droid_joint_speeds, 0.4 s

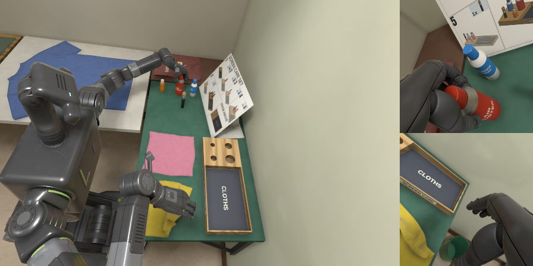R joints 112 47 -83 134 -104 94 -94, 383 -133 255, 0 0 -100, 100 0 0, 96, tips 15 -12 123, 21 106 124, 4 106 125, -13 107 122, -28 104 102. L joints 4 66 27 76 55 -71 6, 400 710 99, 0 0 -100, -85 -52 0, 42, tips 15 -16 124, 21 -72 125, 3 -72 125, -12 -65 122, -28 -88 109. Torso joints 261. Base. Camera 348 -402 1002, 14 61 -78, 99 -3 15

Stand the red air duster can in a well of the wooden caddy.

[0.00, 0.00, 0.00, 0.00, 0.00, 0.00, 0.00, 0.00, 0.000, 0.000, 0.000, 0.000, 0.000, 0.000, 0.000, 0.000, 0.000, 0.000, 0.000, 0.000, 0.000, 0.000, 0.000, -0.03, 0.11, 0.25, 0.26, 0.05, -0.37, 0.07, 0.73, 0.000, 0.000, 0.000, 0.000, 0.000, 0.000, 0.000, 0.000, 0.000, 0.000, 0.000, 0.000, 0.000, -0.005, -0.001, 0.000, 0.000, 0.000, 0.000]
